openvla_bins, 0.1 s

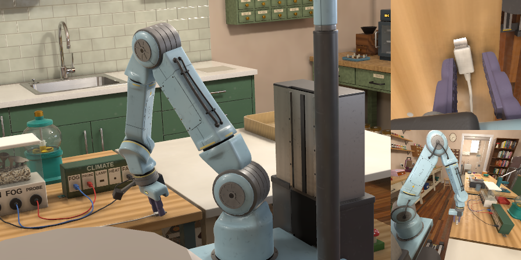R -112 225 1860, 26 91 33, 51 16 -85, 26. Camera 653, -6 -97 -23

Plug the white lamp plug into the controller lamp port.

128 128 128 128 128 128 91
